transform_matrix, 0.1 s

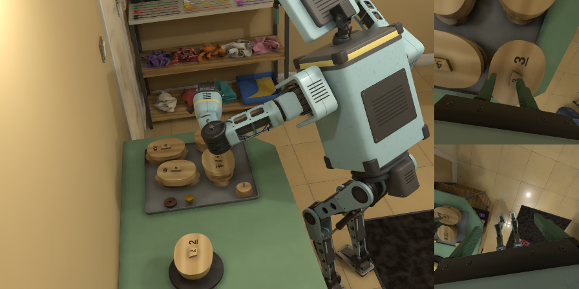R 513 -102 463, 0 0 -100, 0 -100 0, 110. L 460 388 117, -1 0 -100, 85 -52 0, 42. Base. Camera -1004 1352 1395, 66 -44 -61, -60 -79 -8
right matrix: 1.000 0.001 0.001 0.513 0.001 -1.000 0.000 -0.102 0.001 0.000 -1.000 0.463; gripper: 0.110
left matrix: 0.524 0.852 -0.005 0.460 0.852 -0.524 -0.002 0.388 -0.005 -0.003 -1.000 0.117; gripper: 0.042
base: 0.000 0.000 0.000

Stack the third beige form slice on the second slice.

right matrix: 1.000 0.001 0.001 0.513 0.001 -1.000 0.001 -0.102 0.001 -0.001 -1.000 0.462
left matrix: 0.522 0.853 -0.002 0.476 0.853 -0.522 -0.001 0.370 -0.002 -0.001 -1.000 0.096
